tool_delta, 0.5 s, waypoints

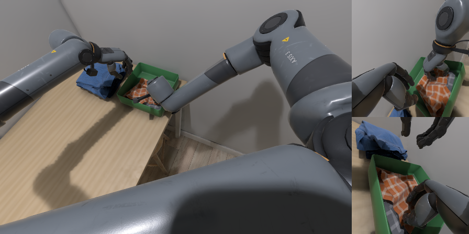R -99 630 433, 0 100 2, -27 -2 96, 30, tips 17 24 124, 26 70 125, 6 70 125, -15 70 121. L -212 498 458, 3 100 6, -74 6 -67, 22, tips 17 -28 123, 25 -67 125, 6 -66 124, -14 -67 121. Base. Camera 664, 0 89 46, 100 0 0

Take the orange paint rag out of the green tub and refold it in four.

R500500504500500500499t500500500i500500500m500500500r500500500 L500500500500500500501t500500500i500500500m500499500r500500500 B500500500
